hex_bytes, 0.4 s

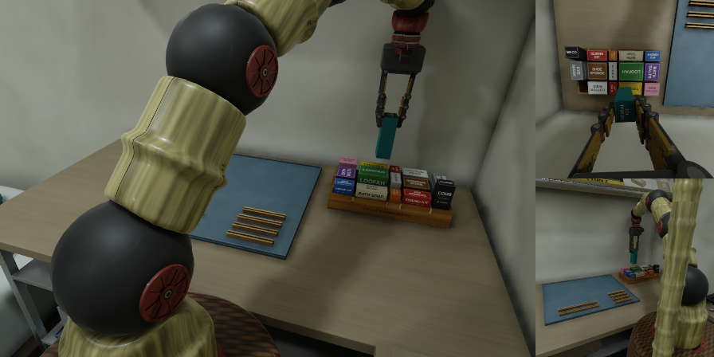R 321 299 865, -1 100 -1, -98 -1 22, 35. Base. Camera 515, 1 49 87, 100 -1 0

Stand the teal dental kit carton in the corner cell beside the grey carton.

84C33F7FE7F97EE86EC29800800800
